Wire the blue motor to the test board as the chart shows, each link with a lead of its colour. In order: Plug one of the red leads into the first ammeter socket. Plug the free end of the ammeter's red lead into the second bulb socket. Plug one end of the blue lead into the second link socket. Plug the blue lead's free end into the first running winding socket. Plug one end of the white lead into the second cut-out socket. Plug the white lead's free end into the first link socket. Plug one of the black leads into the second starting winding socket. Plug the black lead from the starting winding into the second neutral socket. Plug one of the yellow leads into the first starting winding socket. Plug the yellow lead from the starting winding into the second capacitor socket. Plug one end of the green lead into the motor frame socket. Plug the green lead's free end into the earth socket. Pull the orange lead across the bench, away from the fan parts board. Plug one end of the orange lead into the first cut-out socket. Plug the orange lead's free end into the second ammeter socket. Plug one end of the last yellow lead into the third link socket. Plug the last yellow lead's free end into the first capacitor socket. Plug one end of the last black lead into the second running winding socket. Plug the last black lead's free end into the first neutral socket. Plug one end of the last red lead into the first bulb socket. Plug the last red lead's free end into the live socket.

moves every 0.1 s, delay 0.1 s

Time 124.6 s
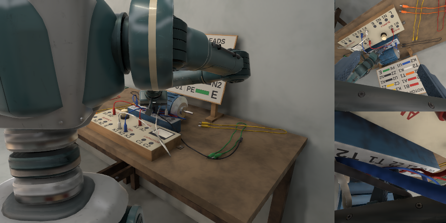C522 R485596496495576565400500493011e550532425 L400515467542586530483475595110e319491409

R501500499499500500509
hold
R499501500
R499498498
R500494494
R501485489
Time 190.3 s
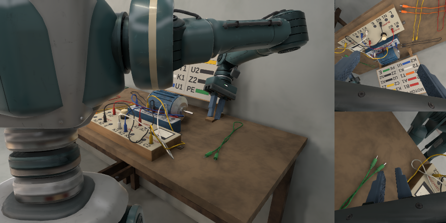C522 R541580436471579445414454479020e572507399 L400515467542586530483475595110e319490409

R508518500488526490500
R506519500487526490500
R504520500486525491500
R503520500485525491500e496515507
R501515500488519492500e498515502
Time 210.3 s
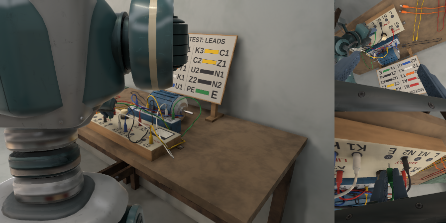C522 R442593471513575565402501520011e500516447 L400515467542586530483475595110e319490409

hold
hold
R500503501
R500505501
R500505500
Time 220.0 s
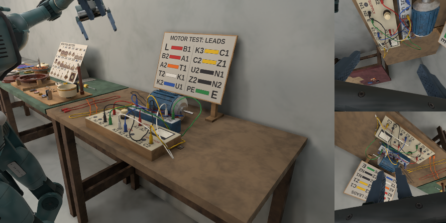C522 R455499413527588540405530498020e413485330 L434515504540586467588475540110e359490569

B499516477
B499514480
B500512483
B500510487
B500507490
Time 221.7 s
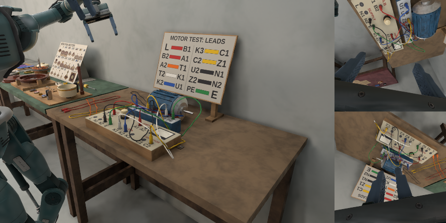C522 R451499412530588538405530507020e402485332 L432522512533589467592478533082e359496579

L467538543505497507460
L467538543505496507460
L468539543505496507460
L469540542505496507465
L470540541505496507500
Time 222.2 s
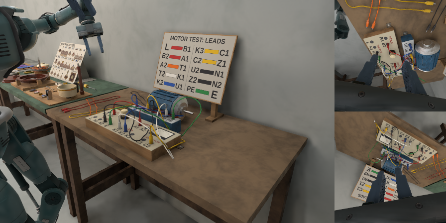C522 R451499412530588538405530507020e402485332 L414543535523595477592487538037e335511582

L470541541506496507500e461520493
L470543540506496506500e464519490
L472544538506496506500
L473546538506496506500
L474548536506496506500
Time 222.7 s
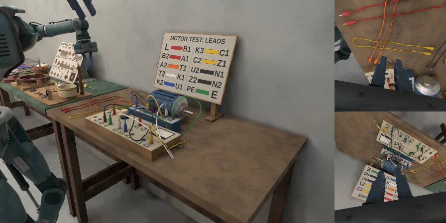C522 R451499412530588538405530507020e402485332 L399564554513598486590494543016e319518578

L475550533506495506500e484501493
L478552530506495506500e491501496
L482552525505496506500e500500500
L487547517505497504500
L492539510504498503500
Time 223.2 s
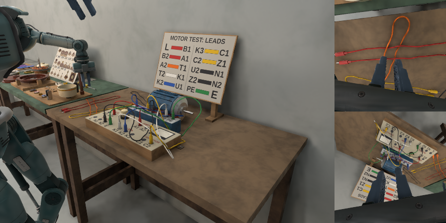C522 R451499412530588538405530507020e402485332 L385594572501600497586500551016e312518575

L496526505e513491506
L499516502e511491505
L500507500e504496502
hold
hold
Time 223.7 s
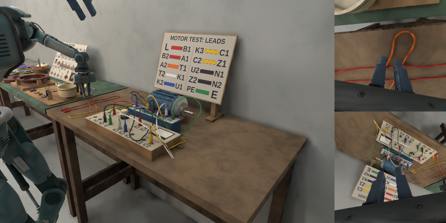C522 R451499412530588538405530507020e402485332 L383604574499600500586501551016e317515577

hold
L500509501
L500518503e513494505
L501519503e517492506
L501516501e516494505
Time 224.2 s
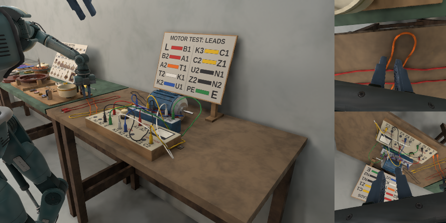C522 R451499412530588538405530507020e402485332 L383609575499600500586501552016e321514579

L500511499e513496504
L500508499
L500505500
hold
hold
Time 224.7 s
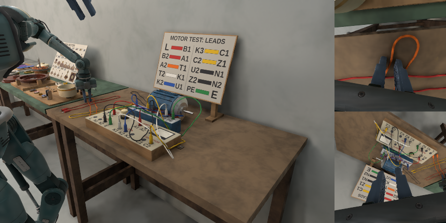C522 R451499412530587538405530507020e402485332 L383613575499600500586501552016e325512580

L500505500500500500484
hold
hold
L500505500
hold
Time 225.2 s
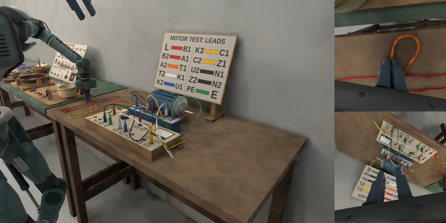C522 R451499411530587538405530507020e402485332 L383613574499600501586501552003e325512580

hold
L500500500
L501491500
L502475500
L503457499
L504447498
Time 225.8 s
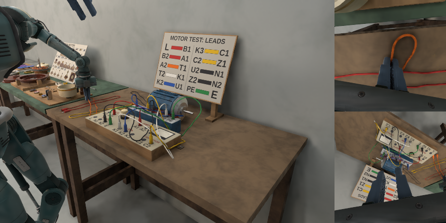C522 R451499412530588538405530507020e402485333 L384608575499600500586500552003e321512579

L506443497501500499500e481501493
L509442496502500498500e486503495
L510441495502500498500e493504497
L511442495502500498500e500505500
L513443495503500497500
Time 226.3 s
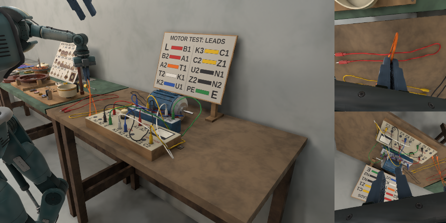C522 R451498412530588538405530507020e402485332 L388574572502600503586496552003e312513575

L514443494503500497500
L514443494503500497500
L514442494503500497500
L513442494503500497500
L510452496503500498500
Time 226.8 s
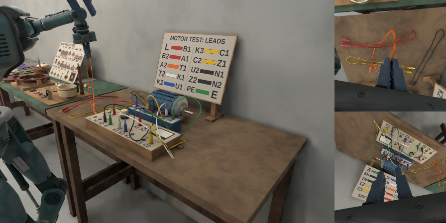C522 R451499412530588538405530507020e402485332 L395546570508599508585489551003e319512578

L506470498502500499500
L503483499501500499500
L502487499
L502487499501500499500
L502488499
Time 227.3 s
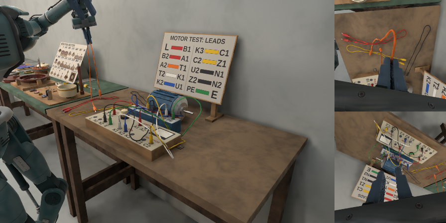C522 R451499412530588538405530507020e402485332 L398529568511599512585485551003e329510581

L501488500
Re500501500 L502487500501500499500e504493501
Re500501500 L502487499e502489500
L502488498e502489499
Re500498500 L502487499500500499500e501489499
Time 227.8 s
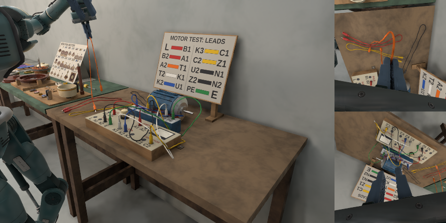C522 R451499412530588538405530507020e402485332 L399523568512598513585483551003e331507581

Re500499501 L501487500e500488499
L501487500501500499500e500488498
L501486500e501487498
L501486499e501486498
L501486499501500499500e498486498
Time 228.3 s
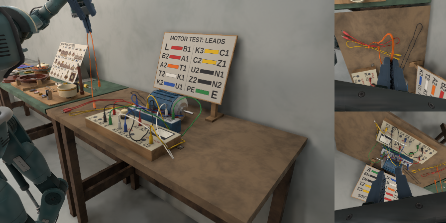C522 R451499412530588538405530507020e402485332 L400516568513598514584482550003e331501581

L502486499e497483497
L502486500501500499500e494479495
L502474500501500498500e487461487
L502457500502499497500e482440475
L502451498503500497500e483439470
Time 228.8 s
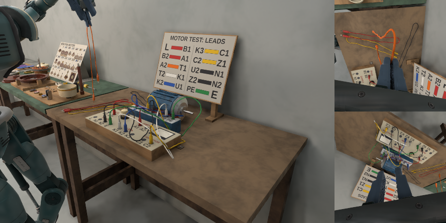C522 R451499412530588538405530507020e402485332 L401507568515598516584479550003e328488577

L501458498504500497500e487453471
L501471500503500497500e491472479
L501482501502500497500e496487489
L500491501e498495496
Le499499499
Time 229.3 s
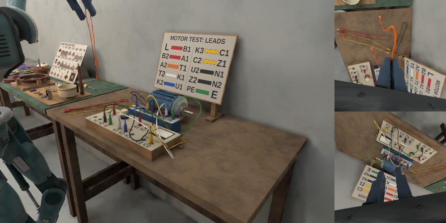C522 R451499412530588538405530507020e402485332 L401487567520596521583472549003e323466565

hold
L500500500
hold
hold
hold
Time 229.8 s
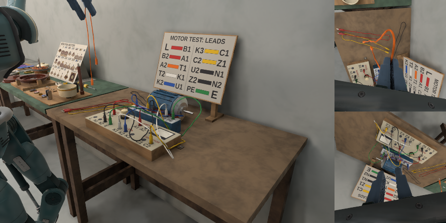C522 R451499412530588538405530507020e402485332 L401486567520596521583472549003e323466564

hold
hold
hold
hold
hold
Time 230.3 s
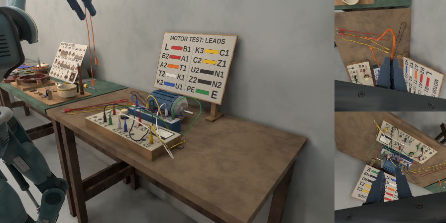C522 R451499412530588538405530507020e402485332 L401486567520596521583472549003e323466564

hold
hold
hold
hold
hold
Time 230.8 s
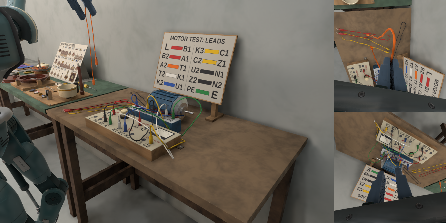C522 R451499412530588538405530507020e402485332 L401486567520596521583472549003e323466564

hold
hold
hold
hold
hold
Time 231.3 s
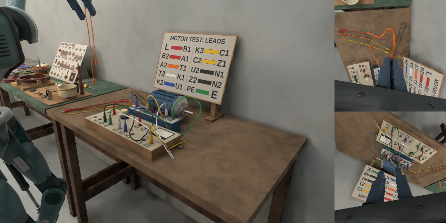C522 R451499412530588538405530507020e402485332 L401486567520596521583472549003e323466564

hold
hold
hold
hold
hold
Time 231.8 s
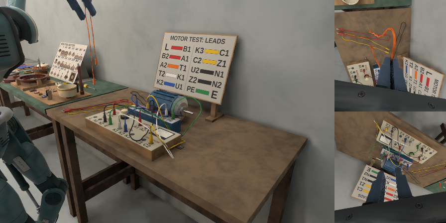C522 R451499412530588538405530507020e402485332 L401486567520596521583472549003e323466564

hold
hold
hold
hold
hold
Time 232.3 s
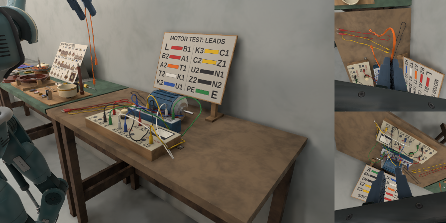C522 R451499412530588538405530507020e402485332 L401486567520596521583472549003e323466564

hold
hold
hold
hold
hold
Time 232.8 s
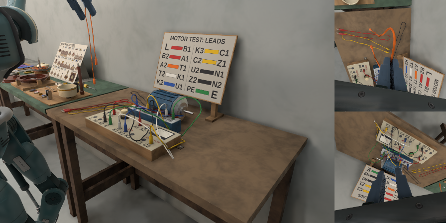C522 R451499412530588538405530507020e402485332 L401486567520596521583472549003e323466564

hold
hold
hold
hold
hold
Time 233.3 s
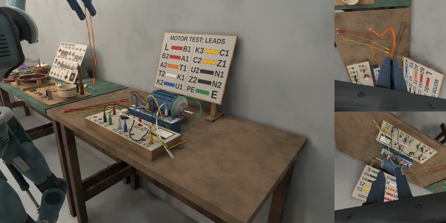C522 R451499412530588538405530507020e402485332 L401486567520596521583472549003e323466564

hold
hold
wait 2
L499505495500499500500
L497510489500498500500
L496512487499497499500
